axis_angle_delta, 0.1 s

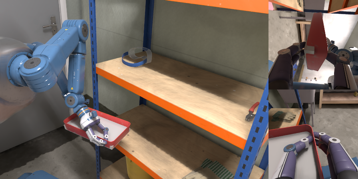R 250 -384 737, -17 -80 -58, -98 21 0, 0, tips 0 -9 144, 12 5 146, -12 4 147. L 398 -159 723, -45 -89 -4, -2 -4 100, 26, tips 0 19 141, 12 -25 147, -12 -25 148. Camera -402 -839 1404, 80 39 -45, 46 -89 4

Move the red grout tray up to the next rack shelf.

right position: -0.2 -0.1 2.4; rotation: -0.74 -0.24 -0.63 0.4; thumb: 0.0 2.9 -1.9; index: 0.0 -2.3 -1.4; middle: 0.0 -2.5 -1.4
left position: 0.2 0.1 2.9; rotation: -0.92 0.40 0.03 3.3; gripper: 1.1; thumb: 0.0 -1.9 -0.8; index: 0.0 3.2 -1.2; middle: 0.0 3.2 -1.2
